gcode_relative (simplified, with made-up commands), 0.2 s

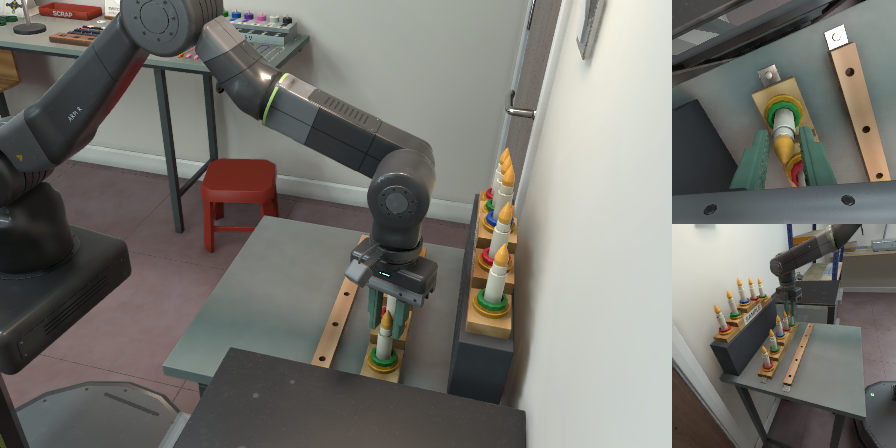R 81 -663 97, 0 0 -100, 17 99 0, 26. Base. Camera -545 -816 680, 78 30 -54, 38 -93 4

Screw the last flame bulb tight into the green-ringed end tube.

G91 G1 X0.0 Y0.0 Z0.0 A0.0 B0.0 C0.0 S12.5
